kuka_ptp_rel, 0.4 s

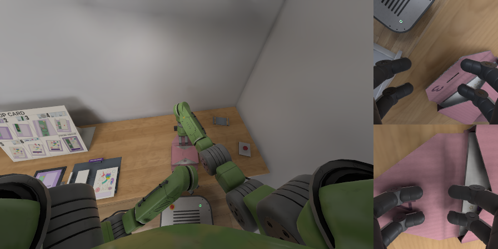R joints -23 12 47 32 139 129 -23, 491 2 4, -21 0 -98, -98 -1 21, 28, tips 18 -22 131, 18 22 131, -18 22 130, -18 -22 131. L joints -60 -32 31 119 112 146 39, 243 -1 47, 18 0 -98, 73 67 13, 59, tips 19 38 139, 18 -38 138, -18 -38 138, -18 38 138. Torso joints 761. Base. Head -2 55. Camera 103 -3 747, 57 -3 -82, -4 -100 0

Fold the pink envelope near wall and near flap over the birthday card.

R: PTP_REL {A1 0.04, A2 0.07, A3 -0.07, A4 -0.04, A5 0.04, A6 -0.04, A7 -0.02}
R: GRIP(30.9)
R: SET_thumb({thumb_x 1.3, thumb_y -0.7, thumb_z 0.1})
L: PTP_REL {A1 -1.47, A2 4.15, A3 -9.51, A4 4.53, A5 1.46, A6 0.08, A7 32.00}
L: GRIP(60.0)
